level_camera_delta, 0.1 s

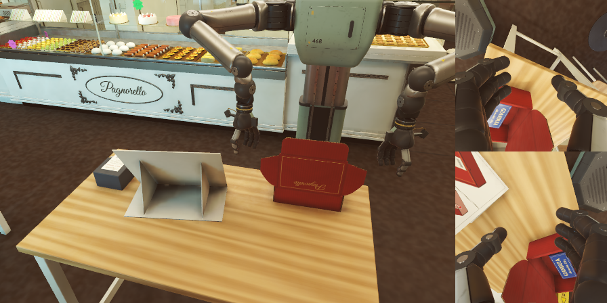R 41 679 1054, -3 99 -12, 63 11 77, 66, tips 0 -43 144, 23 41 147, 0 41 147, -23 41 146. L 551 678 907, -4 99 -12, 12 -11 -99, 55, tips 0 38 145, 23 -36 146, 0 -35 147, -23 -36 147. Base. Camera 1642, -2 55 83, 100 3 0

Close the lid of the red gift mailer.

R512493441485504503491t500505500i500495500m500495500r500495500 L461493461486492506485t500492499i500504500m500504499r500504499 B500500500
